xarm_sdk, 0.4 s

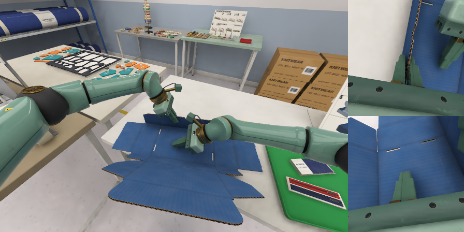R 502 42 818, 4 76 -65, 100 -5 1, 0. L 601 55 862, -1 -49 -87, -100 5 -2, 6. Base. Head 7 44. Camera 185 10 1287, 71 9 -69, 13 -99 0
right.set_servo_cartesian([501.9, 42.1, 818.3, 179.3, -49.4, 87.8])
right.set_gripper_position(0)
left.set_servo_cartesian([601.5, 55.3, 862.2, -178.5, -29.6, -93.8])
left.set_gripper_position(45)
base.move(0.0, 0.0, 0.0)
head.move(7.2, 44.0)

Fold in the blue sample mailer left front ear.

right.set_servo_cartesian([501.3, 41.3, 808.9, 180.0, -48.2, 87.2])
left.set_servo_cartesian([613.9, 60.6, 860.1, -180.2, -29.6, -93.0])
left.set_gripper_position(0)
base.move(-0.3, 0.0, 0.0)
